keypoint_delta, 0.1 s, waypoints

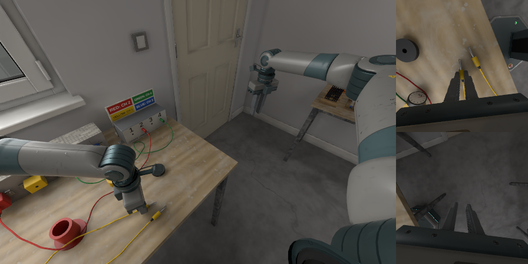R 295 486 682, 0 100 0, 94 0 34, 24. L -193 579 236, 0 100 0, 43 0 -90, 12. Base. Camera 592, 0 68 73, 100 0 0

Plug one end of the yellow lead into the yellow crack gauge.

R499500501502501498501500499 L492470500497501513503501488 B500500500
